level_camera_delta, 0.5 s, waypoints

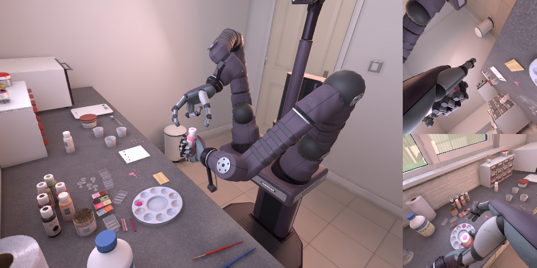R -12 316 672, -8 69 -72, -97 12 22, 84, tips 15 -4 140, 23 93 140, 6 95 141, -9 33 70, -22 32 63. L -88 431 671, -98 8 20, -21 -13 -97, 0, tips 73 -108 89, 21 -29 65, 5 -25 56, -11 -23 53, -26 -27 67. Camera 594, 3 47 88, 100 -5 0

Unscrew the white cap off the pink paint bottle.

R502504493530533482461t500516500i500479500m500476500r500500500l501500500 L500500500500500500500t499499500i500497495m500495499r499497496l500499496
